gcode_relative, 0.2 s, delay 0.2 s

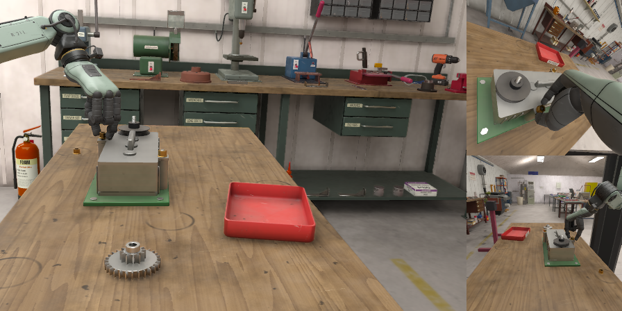R 406 -294 106, 0 0 -100, -46 -89 0, 12, tips 19 34 149, 21 78 151, 8 52 89, -14 48 79. Base. Camera -639 -775 364, 95 15 -26, 17 -98 6

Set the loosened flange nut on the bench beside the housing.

G91 G1 X0.0 Y0.0 Z0.0 A0.0 B0.0 C0.0 S12.3
